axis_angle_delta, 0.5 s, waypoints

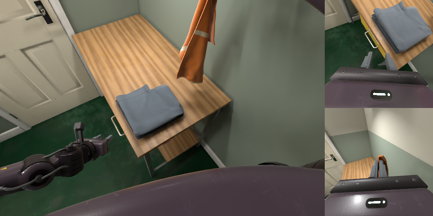R 671 -319 1403, 97 -6 -22, -6 -100 0, 3. L 424 151 952, 59 -28 -76, -31 -94 10, 37. Base. Head -14 57. Camera 123 -18 1575, 52 -13 -84, -25 -97 0

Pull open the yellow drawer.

right position: 0.1 0.0 0.0; rotation: 0.46 -0.45 0.76 0.1; gripper: 0.3
left position: 0.8 4.7 -0.4; rotation: -0.89 0.12 0.44 21.9; gripper: 3.4
head: 0.0 -0.1
